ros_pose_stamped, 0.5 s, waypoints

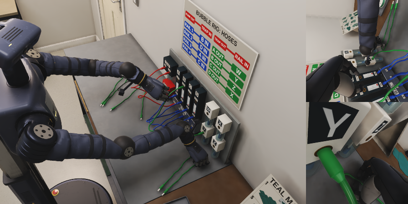R 705 -244 -1, -1 -1 -100, 48 -88 0, 7, tips 18 31 107, 18 63 108, 6 43 74, -10 41 66, -21 39 60. L 612 -21 286, 72 15 -68, -21 98 0, 11, tips 15 -28 124, 15 -66 125, 6 -43 74, -10 -40 66, -21 -39 59. Base. Camera 230 -844 1157, 26 66 -71, 93 -36 0
right_pose: {position: {x: 0.7049, y: -0.2440, z: -0.0006}, orientation: {x: 0.969, y: 0.247, z: -0.003, w: 0.002}}
right_gripper: {position: 0.0068}
right_thumb: {thumb_x: 0.0176, thumb_y: 0.0314, thumb_z: 0.1067}
right_index: {index_x: 0.0177, index_y: 0.0632, index_z: 0.1076}
right_middle: {middle_x: 0.0061, middle_y: 0.0432, middle_z: 0.0744}
right_ring: {ring_x: -0.0096, ring_y: 0.0405, ring_z: 0.0662}
right_little: {little_x: -0.0212, little_y: 0.0392, little_z: 0.0598}
left_pose: {position: {x: 0.6118, y: -0.0212, z: 0.2855}, orientation: {x: -0.095, y: 0.911, z: 0.042, w: 0.399}}
left_gripper: {position: 0.0114}
left_thumb: {thumb_x: 0.0151, thumb_y: -0.0280, thumb_z: 0.1244}
left_index: {index_x: 0.0148, index_y: -0.0658, index_z: 0.1253}
left_middle: {middle_x: 0.0064, middle_y: -0.0431, middle_z: 0.0742}
left_ring: {ring_x: -0.0098, ring_y: -0.0404, ring_z: 0.0660}
left_little: {little_x: -0.0210, little_y: -0.0394, little_z: 0.0591}
base: {forward: 0.0000, left: 0.0000, turn_left: 0.000}

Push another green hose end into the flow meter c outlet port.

right_pose: {position: {x: 0.7050, y: -0.2445, z: -0.0038}, orientation: {x: 0.969, y: 0.247, z: -0.002, w: 0.002}}
right_gripper: {position: 0.0028}
right_thumb: {thumb_x: 0.0174, thumb_y: 0.0349, thumb_z: 0.1064}
right_index: {index_x: 0.0178, index_y: 0.0581, index_z: 0.1083}
right_middle: {middle_x: 0.0059, middle_y: 0.0435, middle_z: 0.0742}
right_ring: {ring_x: -0.0096, ring_y: 0.0405, ring_z: 0.0664}
right_little: {little_x: -0.0214, little_y: 0.0392, little_z: 0.0591}
left_pose: {position: {x: 0.6114, y: -0.0218, z: 0.2850}, orientation: {x: -0.095, y: 0.911, z: 0.042, w: 0.399}}
left_gripper: {position: 0.0117}
left_thumb: {thumb_x: 0.0152, thumb_y: -0.0269, thumb_z: 0.1243}
left_index: {index_x: 0.0145, index_y: -0.0659, index_z: 0.1254}
left_middle: {middle_x: 0.0064, middle_y: -0.0436, middle_z: 0.0735}
left_ring: {ring_x: -0.0098, ring_y: -0.0404, ring_z: 0.0657}
left_little: {little_x: -0.0215, little_y: -0.0395, little_z: 0.0583}
base: {forward: -0.0001, left: 0.0000, turn_left: 0.000}
